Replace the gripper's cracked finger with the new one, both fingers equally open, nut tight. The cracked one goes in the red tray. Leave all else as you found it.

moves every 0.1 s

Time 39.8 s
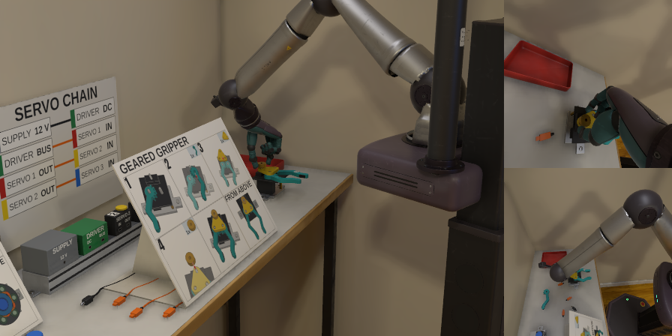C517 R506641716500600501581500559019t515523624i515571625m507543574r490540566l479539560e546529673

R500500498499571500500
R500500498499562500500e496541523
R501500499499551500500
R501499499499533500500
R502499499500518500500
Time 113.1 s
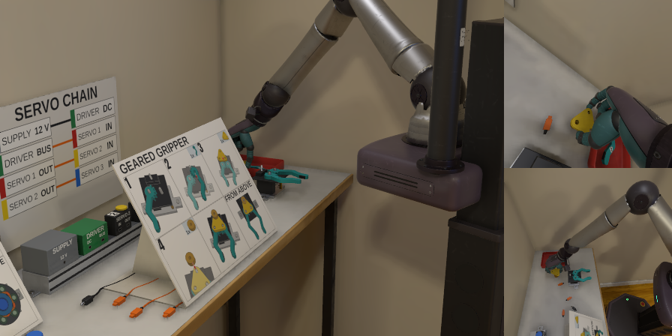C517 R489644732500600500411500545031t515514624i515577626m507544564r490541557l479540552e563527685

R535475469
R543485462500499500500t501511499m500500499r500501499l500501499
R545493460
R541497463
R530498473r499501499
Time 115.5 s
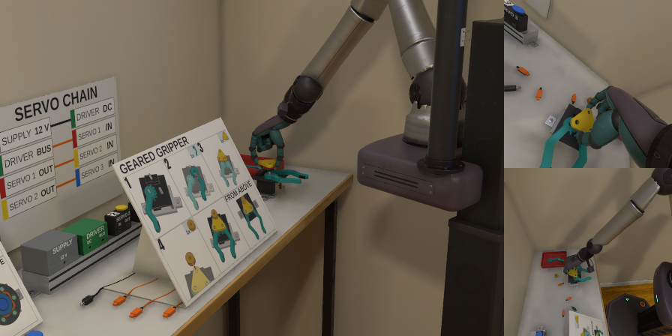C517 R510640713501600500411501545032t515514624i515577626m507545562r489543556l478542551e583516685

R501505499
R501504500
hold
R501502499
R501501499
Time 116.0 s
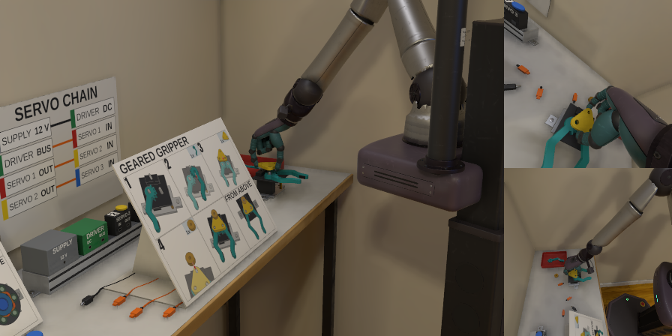C517 R509641713501600500411501545032t515514624i515577626m507545562r489543556l478542551e583518686

hold
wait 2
R501500500
R501501500
R501503500
R501505499
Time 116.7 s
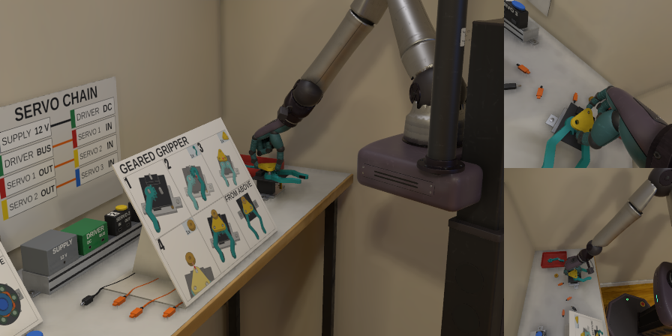C517 R509642713501600500411501545032t515514624i515577626m507545562r489543556l478542551e584518686

R501506499e502507507
R501506499e502508507
R501505500e502507506
R500504499e501505504
hold
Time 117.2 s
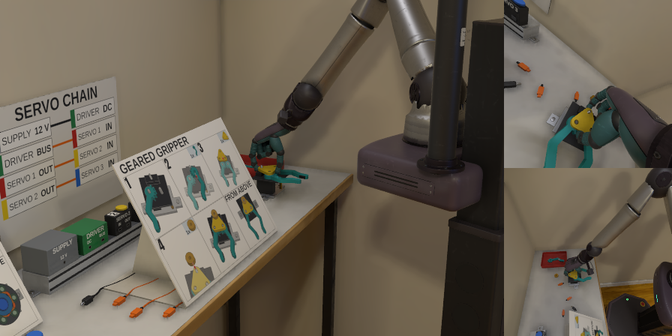C517 R509644713501600500411501545031t515515624i515578626m507545562r489543556l478542551e584521689

hold
R501500499
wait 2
Rt500505499i500494499
R501498500t500499500i500499500
R501496500t500498500i500502500
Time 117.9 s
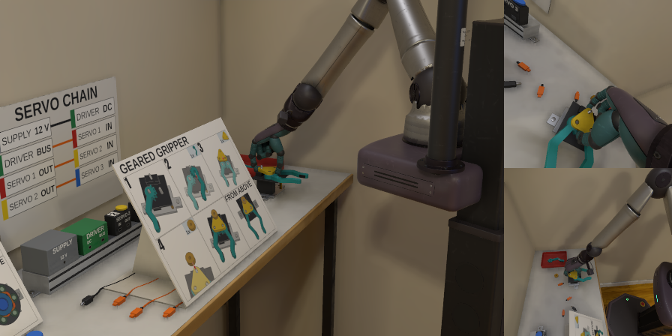C517 R509645713501600500411501545033t515514624i515579626m507545562r489543556l478542551e585521689

R501492500t500496500i500504500
R499488501t500495500i500506500m500499503r500499502l500499501
R497485503t500496500m500499507r500498506l501497503
R489484510t500498500m500499509r500499505l500499504
R481486518l500499503
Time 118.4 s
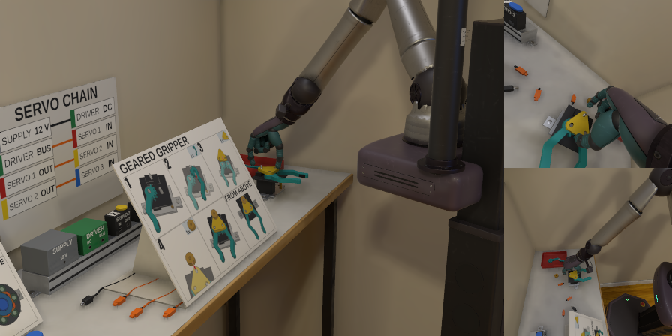C517 R508640715501600500411501545040t515509624i515585626m507543570r490541561l478540554e583518686

R469490529m500500505r500500502l501500505
R461495536500499501500r500500502
R458504539t500501500i500499500l501500504
R462513535r500500502
R471522527r500500502
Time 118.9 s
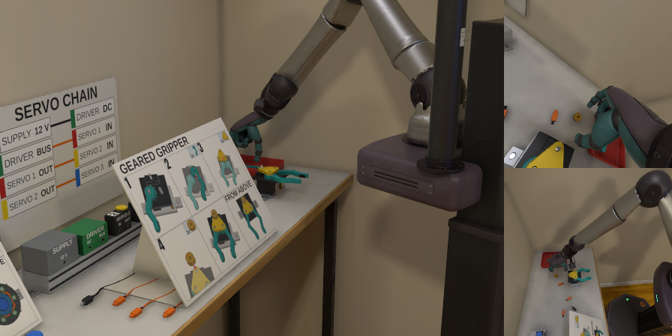C517 R493641729500600499410501544040t515509624i515584626m507543574r490541564l479539559e566522683

R481527518
R491525509r500500502
R496519504
R499510501r500499501
hold
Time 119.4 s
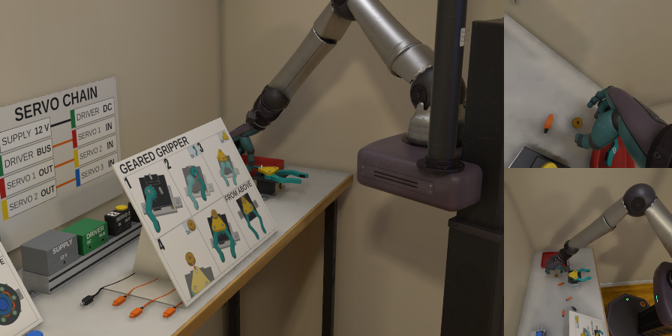C517 R489649732500600500410500544039t515509624i515584626m507543574r490540566l479540560e561531687

hold
hold
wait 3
R501500499t500512500i500489500
R501501499
R501504499t500511500i500490500
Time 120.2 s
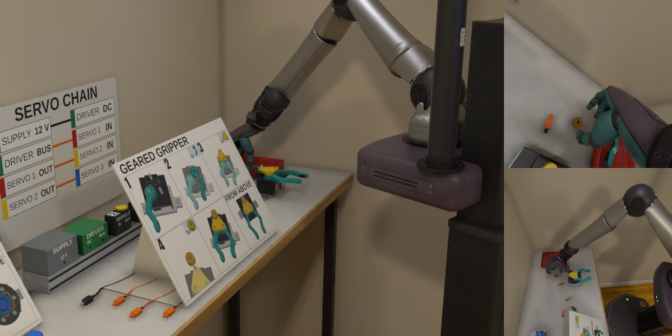C517 R489649732500600500410500544027t515518624i515576626m507543574r490540566l479540560e562531688

R502506500t500503499i500496499r500500499
R502508500t500501500i500498500r501500500
R502509500i500496499
R501510500t501505500i501492499m500500498r500501498l500500498
R501511500t500501500i500498500m499500500r499500500l500499500
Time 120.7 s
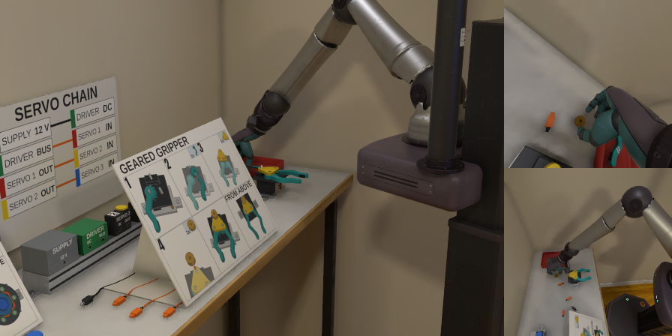C517 R489653732500600500410500544019t515522624i515569625m507543573r491540565l479540559e562534689

R501512499i500503500
R501511499i499505501l500500501
R501510499m500500501r500500501
R501509500
R501507500
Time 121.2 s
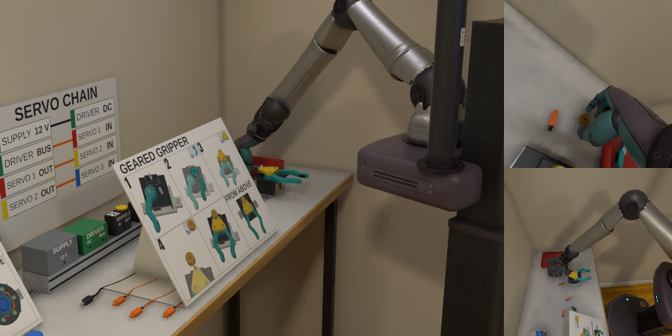C517 R489657732500600500410500544020t515522624i515572626m506543574r490540566l478539560e562538692

R501505500
hold
hold
hold
Rt500505500i500494500
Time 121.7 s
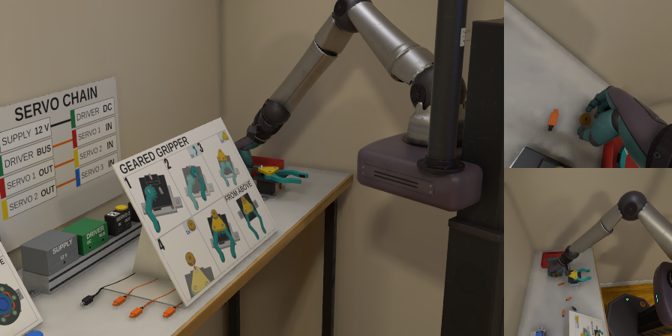C517 R489658733500600500410500544020t515522624i515572626m506543574r490540566l478539560e563539692

hold
Ri500493499
Rt500504500i500492499
hold
Rt500504500
Rt500501499i500497499
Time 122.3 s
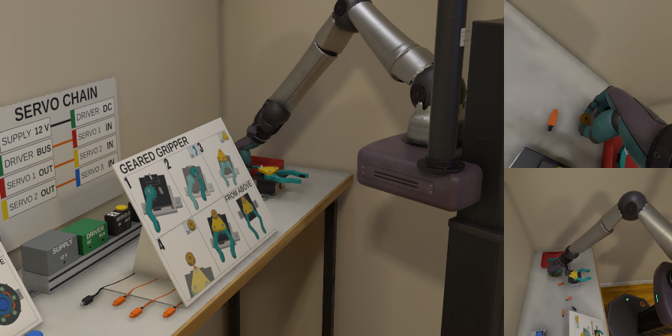C517 R489658733500600500410500544011t515528624i515565626m506543574r490540566l478539560e563539692

Rt500507498i501492498m500500498r500500498l501500499
Rt501512497i502487496m500500497r500500497l501500497
Rt501513497i502486496m500500497
Rt501513497i502486496m500500497r500500497l501500497
R501499499m500500497r500500497
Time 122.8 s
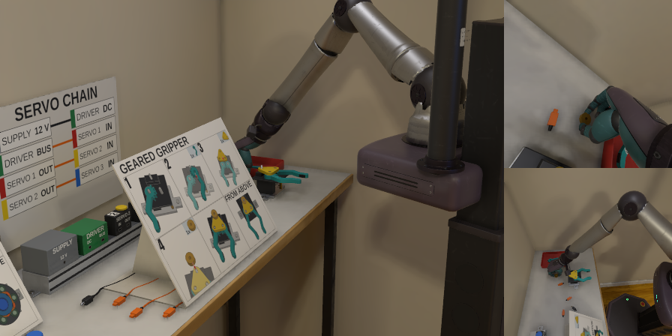C517 R489658733500600500410500544009t515530624i515563625m506543571r490540563l479539557e563539692

R501497499m500500497l500500498
R501493499m500500497r500500497l500500498
R501488499
R501482499500499500500t502514496m500500497r500501497l500501498
R503477498500495500500
